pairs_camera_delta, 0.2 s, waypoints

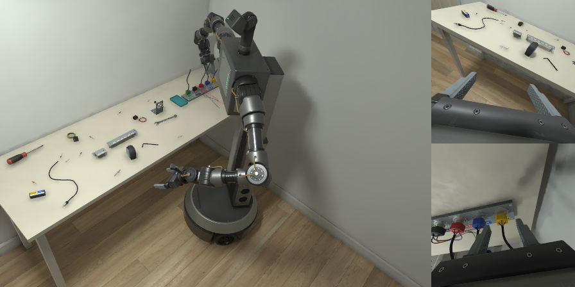R -36 -554 2545, 25 90 36, 66 -43 62, 54. L -265 174 1672, -81 10 57, 41 -61 68, 110. Base. Camera 1404, 12 -73 -67

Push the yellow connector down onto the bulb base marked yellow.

R: position x=-9 y=-24 z=-10 rotation rx=+5.4 ry=-3.0 rz=+4.2 | L: position x=+0 y=+0 z=+0 | base forward=+0 left=+0 turn_left=+0.0
